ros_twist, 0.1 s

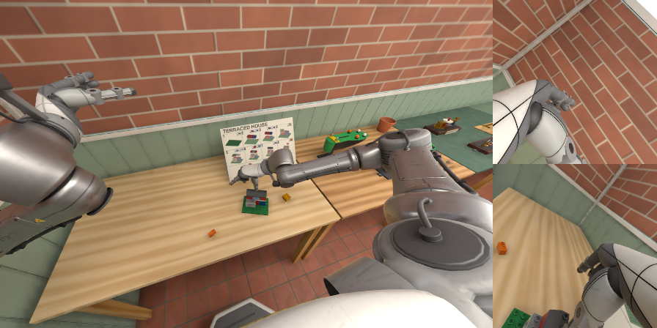R 575 -188 121, 11 19 -97, 51 83 22, 73, tips 9 -10 133, 16 111 135, 7 47 80, -11 43 71. L 588 115 601, 70 -71 2, -71 -70 -1, 104, tips 9 10 133, 25 -112 135, 6 -113 135, -11 -113 131. Camera 130 -29 722, 67 -26 -69, -36 -93 0

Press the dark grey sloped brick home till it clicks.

right_twist: {linear: {x: 0.005, y: 0.008, z: -0.045}, angular: {x: 0.01, y: -0.05, z: -0.01}}
right_gripper: {position: 0.072}
right_thumb: {thumb_x: 0.000, thumb_y: 0.000, thumb_z: 0.000}
right_index: {index_x: 0.000, index_y: 0.000, index_z: 0.000}
right_middle: {middle_x: 0.000, middle_y: 0.000, middle_z: 0.000}
right_ring: {ring_x: 0.000, ring_y: 0.000, ring_z: 0.000}
left_twist: {linear: {x: 0.001, y: 0.006, z: -0.001}, angular: {x: 0.00, y: 0.00, z: 0.00}}
left_gripper: {position: 0.104}
left_thumb: {thumb_x: 0.000, thumb_y: 0.000, thumb_z: 0.000}
left_index: {index_x: 0.000, index_y: 0.000, index_z: 0.000}
left_middle: {middle_x: 0.000, middle_y: 0.000, middle_z: 0.000}
left_ring: {ring_x: 0.000, ring_y: 0.000, ring_z: 0.000}
